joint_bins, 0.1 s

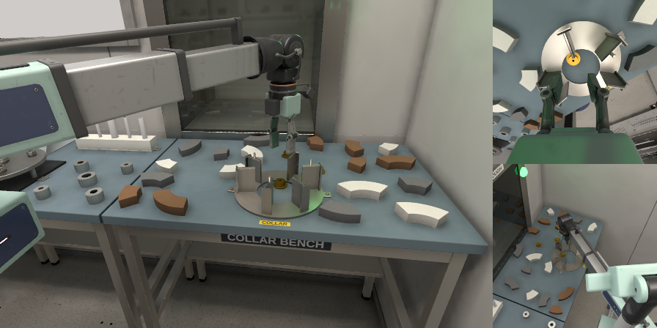R joints -50 93 151 149 0 -93 0, 539 580 884, 1 0 -100, 76 -64 1, 45. Torso joints 585. Base. Camera 563 -109 1174, -15 88 -45, 99 15 -4

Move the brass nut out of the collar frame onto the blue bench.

128 128 128 128 128 128 128 118 128 128 128 128
